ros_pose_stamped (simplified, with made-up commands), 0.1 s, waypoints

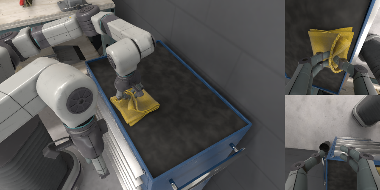R 640 -109 1132, 11 -8 -99, -76 64 -13, 38, tips 0 -28 145, 12 27 147, -12 27 147. L 621 204 1048, 0 25 -97, -65 -74 -20, 3, tips 0 9 142, 12 -11 144, -12 -11 145. Camera 789 -273 1605, -17 65 -74, 96 27 3
right_pose: {position: {x: 0.6404, y: -0.1088, z: 1.1318}, orientation: {x: -0.423, y: 0.904, z: -0.060, w: 0.030}}
right_gripper: {position: 0.0379}
right_thumb: {thumb_x: 0.0000, thumb_y: -0.0282, thumb_z: 0.1454}
right_index: {index_x: 0.0115, index_y: 0.0268, index_z: 0.1467}
right_middle: {middle_x: -0.0115, middle_y: 0.0267, middle_z: 0.1468}
left_pose: {position: {x: 0.6213, y: 0.2041, z: 1.0476}, orientation: {x: -0.930, y: 0.343, z: 0.043, w: 0.121}}
left_gripper: {position: 0.0034}
left_thumb: {thumb_x: 0.0000, thumb_y: 0.0094, thumb_z: 0.1419}
left_index: {index_x: 0.0115, index_y: -0.0110, index_z: 0.1444}
left_middle: {middle_x: -0.0115, middle_y: -0.0111, middle_z: 0.1447}

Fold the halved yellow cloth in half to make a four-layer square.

right_pose: {position: {x: 0.6395, y: -0.1084, z: 1.1322}, orientation: {x: -0.423, y: 0.904, z: -0.060, w: 0.030}}
right_gripper: {position: 0.0372}
right_thumb: {thumb_x: 0.0000, thumb_y: -0.0283, thumb_z: 0.1454}
right_index: {index_x: 0.0115, index_y: 0.0269, index_z: 0.1466}
right_middle: {middle_x: -0.0115, middle_y: 0.0268, middle_z: 0.1468}
left_pose: {position: {x: 0.6212, y: 0.2062, z: 1.0490}, orientation: {x: -0.930, y: 0.343, z: 0.044, w: 0.124}}
left_gripper: {position: 0.0000}
left_thumb: {thumb_x: 0.0000, thumb_y: 0.0005, thumb_z: 0.1378}
left_index: {index_x: 0.0115, index_y: -0.0035, index_z: 0.1413}
left_middle: {middle_x: -0.0115, middle_y: -0.0026, middle_z: 0.1414}
